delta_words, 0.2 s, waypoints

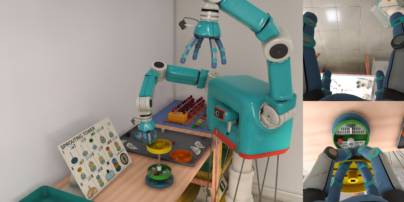R -24 712 1472, 10 99 -1, 98 -10 18, 0, tips 0 -6 121, 7 0 123, 0 7 122, -7 0 122. L 167 200 1017, -9 100 -3, -28 0 96, 126, tips 0 73 123, 73 0 123, 0 -73 123, -73 0 123. Base. Camera 916, -1 31 95, 100 2 0

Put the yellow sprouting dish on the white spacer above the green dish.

R down 8 away 1 open 1t500533467i459500434m500458438r542500441 L right 0
